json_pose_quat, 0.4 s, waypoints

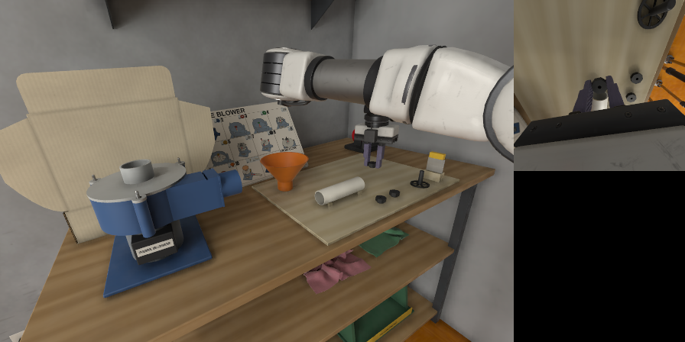R 647 -305 83, 0 0 -100, -97 -26 0, 25. Base. Camera 186 326 362, 84 -40 -36, -46 -88 -9
{"arm": {"position": [0.647, -0.305, 0.083], "rotation": [0.001, 0.793, -0.609, -0.003], "gripper": 0.025}, "base": [0.000, 0.000, 0.000]}

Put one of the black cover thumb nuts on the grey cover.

{"arm": {"position": [0.673, -0.180, 0.123], "rotation": [0.000, 0.907, -0.422, -0.004], "gripper": 0.000}}
